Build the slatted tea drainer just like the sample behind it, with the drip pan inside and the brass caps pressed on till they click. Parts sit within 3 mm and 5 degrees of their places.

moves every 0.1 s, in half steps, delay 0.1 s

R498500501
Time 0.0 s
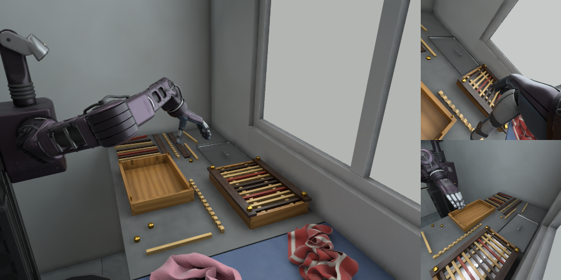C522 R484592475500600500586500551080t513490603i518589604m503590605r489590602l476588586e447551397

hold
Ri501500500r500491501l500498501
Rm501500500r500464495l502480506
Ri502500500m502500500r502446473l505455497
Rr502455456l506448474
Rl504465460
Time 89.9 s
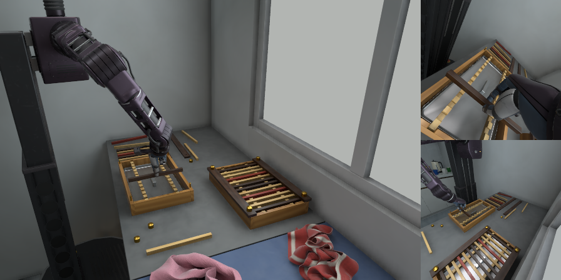C522 R451628478503600497464503593000t513532604i513550605m506537555r492534550l483532546e432527439

R522534455500500500500
R512532475
R501522492
hold
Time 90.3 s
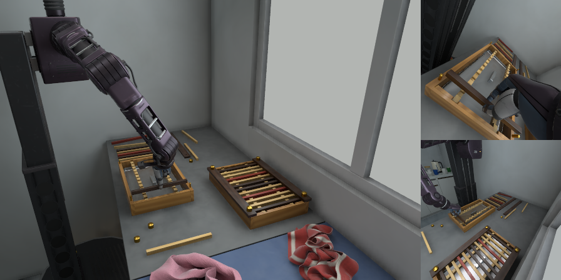C522 R455634469502600498464503593000t513532604i513550605m506537555r492534550l483532546e433532441

hold
R500498503
Re505496504
hold
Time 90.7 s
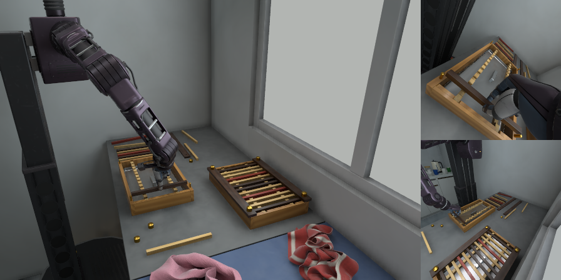C522 R455635469503600498464503593000t513532604i513550605m506537555r492534550l483532546e433533441

hold
hold
hold
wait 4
R504502502506498498500
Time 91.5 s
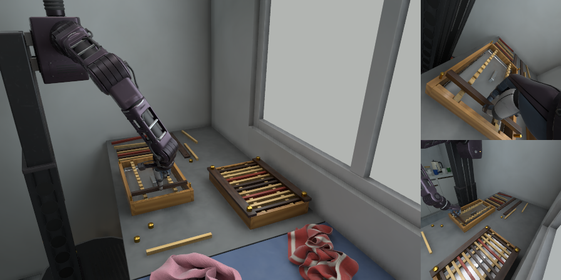C522 R455634469503600498464503593000t513532604i513550605m506537555r492534550l483532546e434532441

R507506503510498498500
R507512503509498496500
R501516502
R496514501500500500500
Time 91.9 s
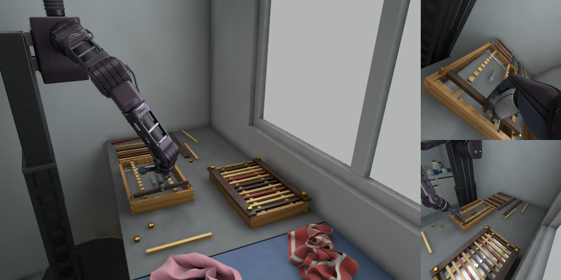C522 R456636469504600503462499593000t513532604i513550605m506537555r492534550l483532546e434535442

R493510500e496514501
R496506501498500504500e496516501
R500506503497500507500
R501508504497500507500
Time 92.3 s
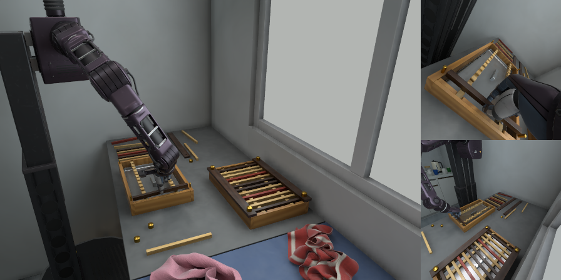C522 R455638469503600502462499593000t513532604i513550605m506537555r492534550l483532546e433537443

R500510507498500504500
R499510506
R500508500498500501500e495516503
R500506500e494514502
